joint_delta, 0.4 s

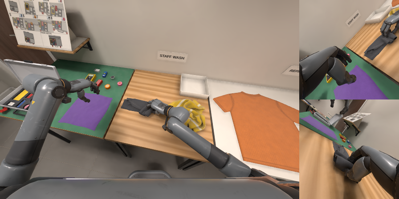R joints 4 32 -44 110 20 -26 6, 506 -11 822, 30 31 -90, 63 65 43, 13, tips 17 35 121, 25 64 124, 6 65 124, -14 63 121. L joints -4 40 7 129 52 -77 -7, 500 306 975, 9 -4 -99, -87 47 -10, 44, tips 16 -17 123, 26 -77 125, 6 -77 124, -15 -77 121. Torso joints 689. Base. Head 0 53. Camera 124 0 1436, 61 0 -80, 0 -100 0

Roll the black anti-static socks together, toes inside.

R507492498490499500499487t503525490i499484495m500491497r500497500 L500500500500500500500501t500500500i500500500m500500500r500500500 B500500500
